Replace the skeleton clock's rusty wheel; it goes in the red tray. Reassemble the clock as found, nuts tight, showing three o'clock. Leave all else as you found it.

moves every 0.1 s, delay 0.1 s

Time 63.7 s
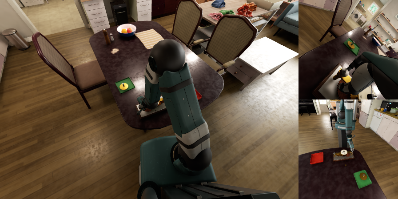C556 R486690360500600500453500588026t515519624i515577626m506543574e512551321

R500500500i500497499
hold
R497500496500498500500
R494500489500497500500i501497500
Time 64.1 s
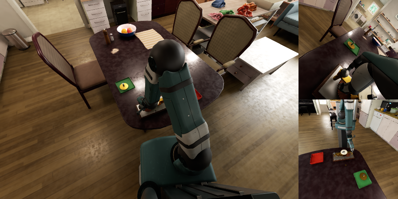C556 R486690360500600500453500588026t515519624i515576625m506543574e512551320

R493500483500496500500
R495500479500496500500
R500500479500497500500i501490500
R506500482i501489499
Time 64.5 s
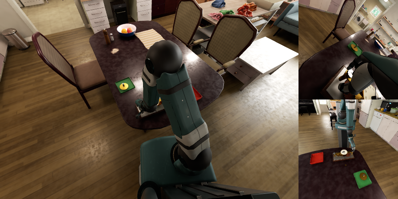C556 R484690354500600500448500585028t515519624i515580626m506543574e510551318

R510500490500501500500i500491499
R512500498500503500500i500499500
R512500506500504500500i499503500
R512500512500505500500
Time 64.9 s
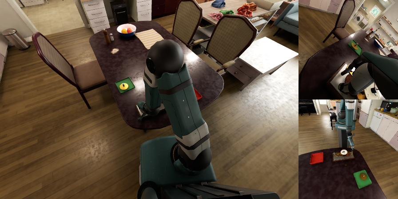C556 R488690351500600500450500586023t515519624i516571625m506543574e511550318

R510500517500505500500i499503500
R506500521500504500500i499505501
R500500522i499507501
R495500518i499509501
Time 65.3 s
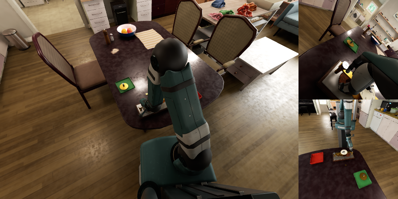C556 R491690357500600500455500589022t515519624i515569625m506543574e513550320

R491500510500499500500i499507501
R489500502500497500500i500501500
R488500494500496500500i500498500
R488500487500496500500
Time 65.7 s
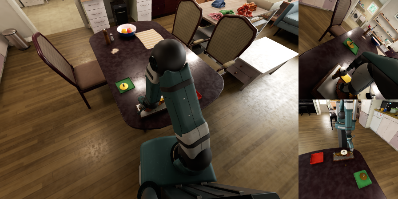C556 R487690361500600500453500588026t515519624i515577626m506543574e513551321

R491500483500496500500
R495500479500496500500i501495499
R500500478499497500500i502491499
R505500481i502488499
